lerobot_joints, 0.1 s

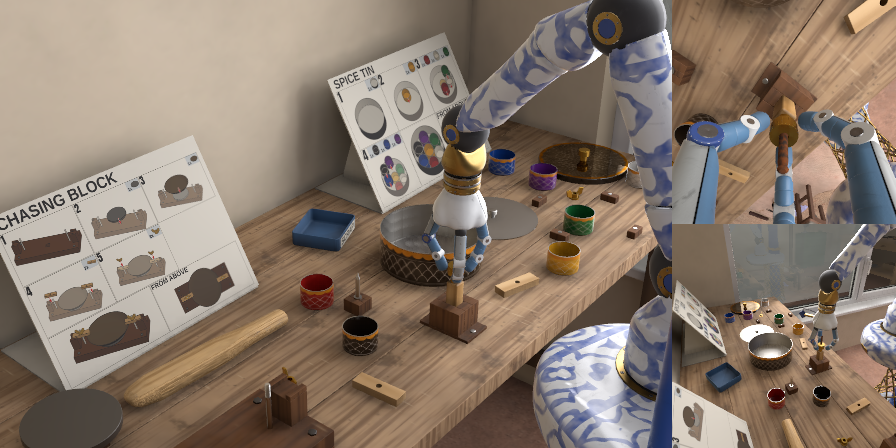R joints -12 20 1 119 -1 41 169, 444 88 120, 2 0 -100, -91 -42 -1, 32, tips 0 -24 147, 21 12 147, -21 12 146. Torso joints 522. Base. Camera -612 959 941, 75 -45 -48, -52 -85 -1
{"j1.pos": -11.8, "j2.pos": 19.5, "j3.pos": 1.3, "j4.pos": 118.6, "j5.pos": -0.8, "j6.pos": 41.0, "j7.pos": 168.6, "grip.pos": 23, "thumb_x.pos": 0.0, "thumb_y.pos": -24.4, "thumb_z.pos": 146.7, "index_x.pos": 21.1, "index_y.pos": 12.2, "index_z.pos": 146.8, "middle_x.pos": -20.7, "middle_y.pos": 11.9, "middle_z.pos": 146.5, "t1.pos": 522.3, "forward.pos": 0.0, "left.pos": 0.0, "turn_left.pos": 0.0}

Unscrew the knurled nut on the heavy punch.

{"j1.pos": -11.8, "j2.pos": 19.6, "j3.pos": 1.3, "j4.pos": 118.6, "j5.pos": -0.9, "j6.pos": 41.0, "j7.pos": 168.4, "grip.pos": 20, "thumb_x.pos": 0.0, "thumb_y.pos": -21.4, "thumb_z.pos": 146.7, "index_x.pos": 18.1, "index_y.pos": 10.2, "index_z.pos": 146.8, "middle_x.pos": -18.7, "middle_y.pos": 10.9, "middle_z.pos": 146.5, "t1.pos": 522.3, "forward.pos": 0.1, "left.pos": 0.0, "turn_left.pos": 0.0}
